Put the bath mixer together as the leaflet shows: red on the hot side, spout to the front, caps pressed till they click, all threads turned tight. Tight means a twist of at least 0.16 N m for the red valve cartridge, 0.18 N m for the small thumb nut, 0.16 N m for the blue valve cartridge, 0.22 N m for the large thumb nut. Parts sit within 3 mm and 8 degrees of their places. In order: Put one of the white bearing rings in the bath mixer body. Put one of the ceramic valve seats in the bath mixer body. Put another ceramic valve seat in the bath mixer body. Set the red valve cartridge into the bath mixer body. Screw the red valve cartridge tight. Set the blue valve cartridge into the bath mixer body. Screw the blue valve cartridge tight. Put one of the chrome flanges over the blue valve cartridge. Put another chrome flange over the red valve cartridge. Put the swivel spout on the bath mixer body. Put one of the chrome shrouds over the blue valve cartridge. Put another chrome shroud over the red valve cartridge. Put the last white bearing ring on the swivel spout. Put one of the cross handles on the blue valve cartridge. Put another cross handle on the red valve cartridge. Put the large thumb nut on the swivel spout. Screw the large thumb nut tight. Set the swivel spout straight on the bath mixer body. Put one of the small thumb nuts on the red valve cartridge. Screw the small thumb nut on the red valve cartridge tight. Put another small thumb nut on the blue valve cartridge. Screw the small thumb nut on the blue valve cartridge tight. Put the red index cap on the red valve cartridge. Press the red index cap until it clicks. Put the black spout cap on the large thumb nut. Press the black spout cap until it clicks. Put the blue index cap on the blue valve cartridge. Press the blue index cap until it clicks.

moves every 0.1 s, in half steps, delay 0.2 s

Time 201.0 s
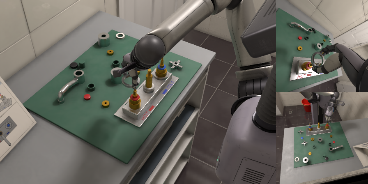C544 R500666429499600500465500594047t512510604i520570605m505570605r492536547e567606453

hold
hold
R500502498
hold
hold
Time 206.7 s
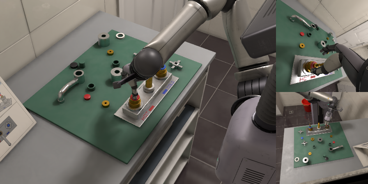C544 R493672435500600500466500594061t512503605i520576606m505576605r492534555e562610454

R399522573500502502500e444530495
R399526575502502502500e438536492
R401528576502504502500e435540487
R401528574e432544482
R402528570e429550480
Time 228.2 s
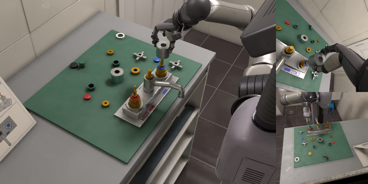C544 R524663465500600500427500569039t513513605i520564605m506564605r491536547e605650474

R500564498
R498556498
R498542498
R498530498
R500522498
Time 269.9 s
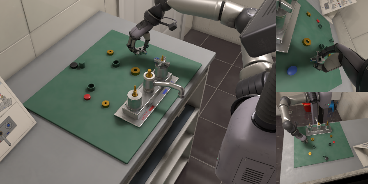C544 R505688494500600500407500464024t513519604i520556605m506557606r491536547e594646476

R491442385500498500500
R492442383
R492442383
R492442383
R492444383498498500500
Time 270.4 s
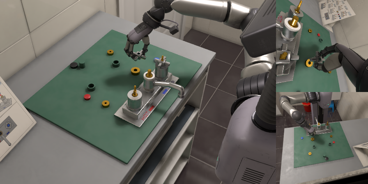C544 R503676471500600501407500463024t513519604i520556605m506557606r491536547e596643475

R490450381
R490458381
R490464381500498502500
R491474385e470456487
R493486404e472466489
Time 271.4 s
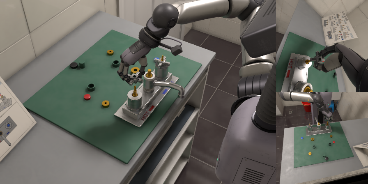C544 R500663429500600500408500462024t513519604i520556605m506557606r491536547e587629472

hold
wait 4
R502508498502500500500
R504516499502498500500
R504520499
R502520498
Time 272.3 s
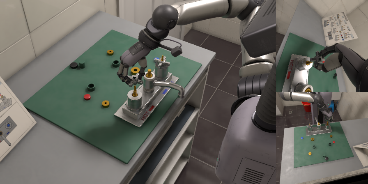C544 R500664429500600500408500461024t513519604i520556605m506557606r491536547e587629472

R500518500
R498516498
R500510498
R500504498
hold
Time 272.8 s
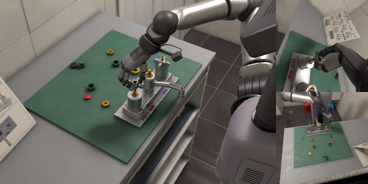C544 R500669429500600500408500461024t513519604i520556605m506557606r491536547e588630472

Rt500514496
hold
hold
hold
R500506498500504500500
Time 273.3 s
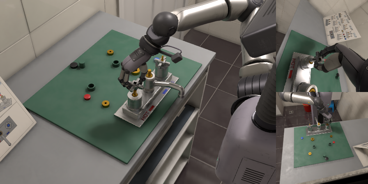C544 R500669430500600500408500461025t512519604i520556605m506557606r491536547e588631472

R500514498500506500500
R500520498
R498518498
R498516498
R500514498
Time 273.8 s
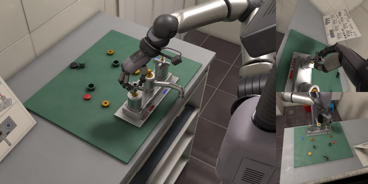C544 R500672430500600500407500463025t512519604i520556605m506557606r491536547e588631473

R500510498
hold
hold
hold
hold
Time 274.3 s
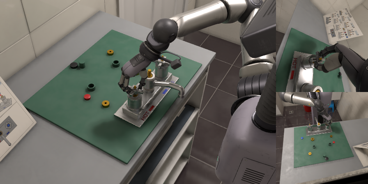C544 R500674429500600500407500463024t512519604i520556605m506557606r491536547e588632473

hold
hold
R500508498500498500500
R500516498500496500500
hold
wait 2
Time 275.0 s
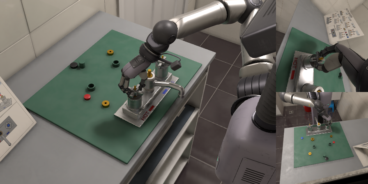C544 R500676429500600500408500462024t512519604i520556605m506557606r491536547e588632473

R500500500
hold
Rt501511498i500496499m499493498
Rt500504500i500499500m500498500
Rt500499500i500501500m500501500
Rt499498500i500502500m500502500
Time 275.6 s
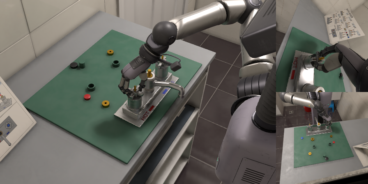C544 R500676429500600500408500461025t513519604i520556605m506557606r491536547e588633473

Rt500497500i500503500m500503500
Rt500496500i500504500m500504500
Rt500488500i500513500m499513499r500499504
Rt500491500i500511500m499511499
Rt500495500m499507499r500499504
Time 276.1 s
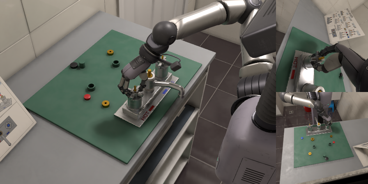C544 R500676430500600500408500461034t513515604i520560606m506562606r491536547e588633473

Rr500499504
R500496498r500499504
R500476508500498500500
R500456527500494500500r500500502
R500448562500486500500r500500501
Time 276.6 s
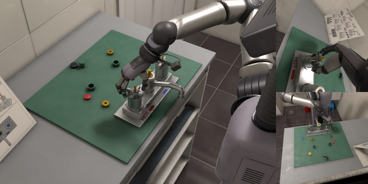C544 R500676430500600500408500461050t512508604i520570605m505571605r492534554e588632473

R502460597502480500500
R504496618500476500500
R503532624500474500500
R503560620500474498500
R502572617502474498500
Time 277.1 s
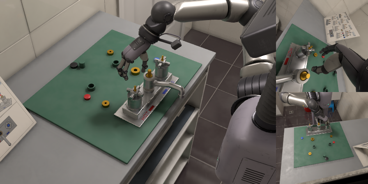C544 R501669447500600500413499451050t512508605i520570605m505571605r492534555e592638475

R503574613502476500500
R503574605502478500500
R502566582502484500500
R502556556502488500500
R500534529
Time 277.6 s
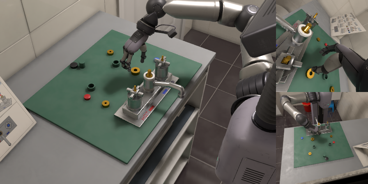C544 R502685472500600499423500436050t512508605i520570605m505571605r492534555e590643476

R502516511
hold
hold
hold
hold
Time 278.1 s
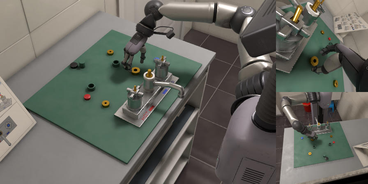C544 R502691477500600500426500433050t512508605i520570605m505571605r492534555e588644476

hold
R498514498
R498530498
R498538498
R498532498
hold
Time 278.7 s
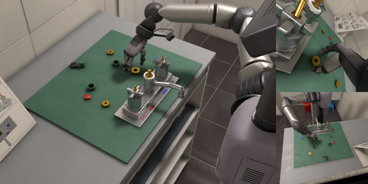C544 R502696477500600500426500433050t512508605i520570605m505571605r492534555e588644476

hold
R500500498
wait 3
Rt500504500i500496500m500496500
Rt500512500i500488500m500488500
Rt500512500m500488500
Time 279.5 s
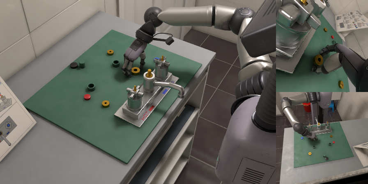C544 R502697477500600500426500433049t512509605i520570605m505570605r492534555e588645476

Rt500511500i500489500m500489500
Rt500503499i500499499m500499499
Rt501508498i499497499m500499499r500500498
Rt502515496i499494498m500496498
Ri499492498m500494498r500500498
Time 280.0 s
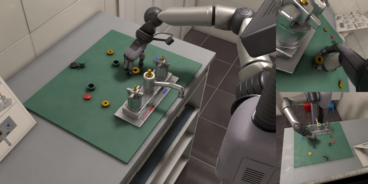C544 R501697477500600500426500433029t512518604i520560605m505560605r492534555e588645476

Rt501515497i499489498m500492498r500500498
R500492498m500492498r500500498e502504500
R500486498t501515496r500500498e502504500
R500478498t501516496r500500498e502502500
R500474498r500500498
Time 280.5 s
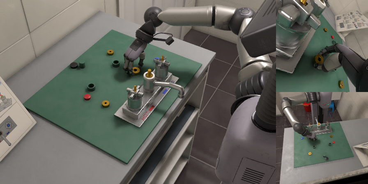C544 R502696477500600500426500433027t513519604i520559605m505558605r492534551e588645476

R498468498
R500466498r500501498
R501474496
hold
Rr500501498
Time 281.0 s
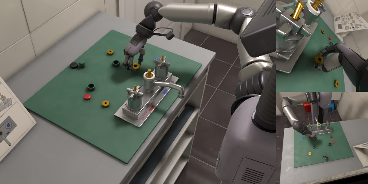C544 R502691477500600500426500433027t512519604i520559605m505558605r492535549e588644476

hold
hold
R504480484500490498500
R509458469500478498500
R516432446500464500500
R524418430500452500500
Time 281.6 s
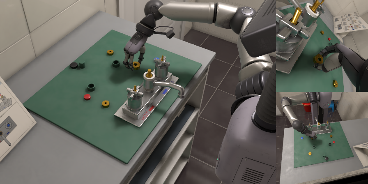C544 R502688475500600500429500429027t512519604i520559605m505558605r491536547e588643476

R529410418500446500500
R530408413500442500500
R531414411500440500500
R529426410500438498500
R526450422500446498500
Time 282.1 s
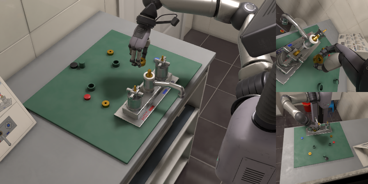C544 R508670459500600501462500408027t512519604i520559605m505558605r491536547e586637475

R521474437500456498500
R513490460498474500500
hold
hold
hold
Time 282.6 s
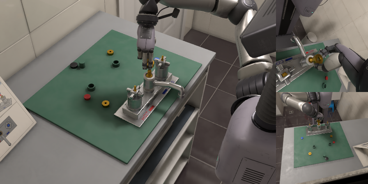C544 R512663447500600501489501401026t512519604i520559605m505558605r491536547e583633473

hold
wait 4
R502508498
R502516498t503516496
R502522498
R500520498
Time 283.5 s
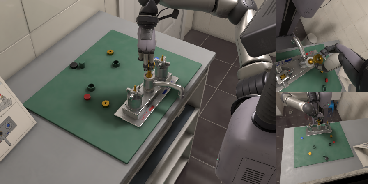C544 R512665447500600500490500401026t512519604i520559605m505558605r491536547e583634474

R500518498
R500514498
R500510498
R500504498
hold
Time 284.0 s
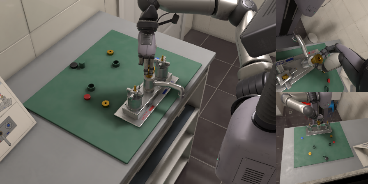C544 R512669447500600500490500401026t513519604i520559606m505558605r491536547e584635474

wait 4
R500510498
R500518498
R500520498
hold
hold
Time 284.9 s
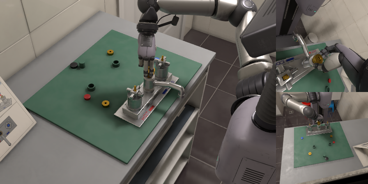C544 R512671447500600500490500401026t513519604i520559606m505558605r491536547e584636474

hold
R502500498500516500500
R502500500502536500500
R502500500502574500500
R502500500502606500500
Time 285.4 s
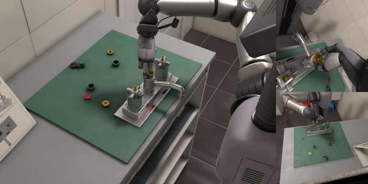C544 R512672447500600500478500403026t512520604i520559606m505558605r491536547e586637475

R502500500500628500500
R504500501500636502500
R504500499500638502500
R502500498500638502500
R503500497500638502500
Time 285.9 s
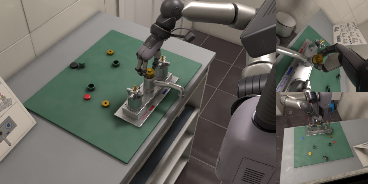C544 R513672447501600501413501451026t512520604i520560606m505559605r491536547e601647475

R503500497500638502500e485478501
R503500497502638502500
R501500496502638502500
R501500496502638502500
R501500496502638502500
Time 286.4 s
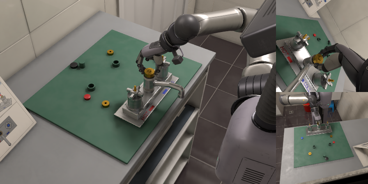C544 R513672447501600500413501549026t512520604i520560606m505558605r491536547e597641474

R501500496502638500500
R499500496502634500500
R499500496502626500500e406412435
R499498496502612500500e426418430
R498498498502576500500
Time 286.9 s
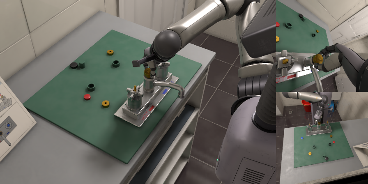C544 R513672447500600500495500600026t512520604i520559606m505558605r491536547e576618465

R498498498502540500500
hold
hold
hold
R498500500500498500500t503512497i499492498m500496499
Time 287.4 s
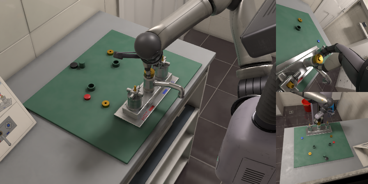C544 R513672447500600501529499596026t512520604i520559606m505558605r491536547e570611459

R498500500500496500500t501504499i500497499m500499499
R498500500500486500500t500499500i500501500m500501500
R498498500500472500500t500498500i500503500m500502500
R498498500500438500500t500497500i500504500m500504500
R498500500498406500500t500496500i500504500m500504500
R500500498498382500500t500494500i500506500m500506500r500499504
